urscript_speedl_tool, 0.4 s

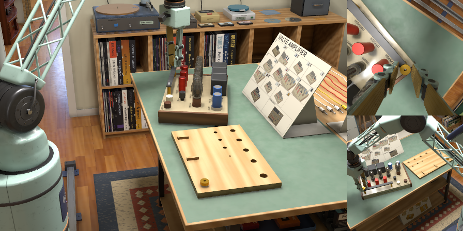R 3 681 1897, 0 100 0, -59 0 81, 34. Camera 809, 0 45 89, 100 0 0

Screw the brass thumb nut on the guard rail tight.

speedl(in_tool([0.000, 0.000, 0.000, 0.00, 0.00, 0.00]), a=5)
rq_move(255)
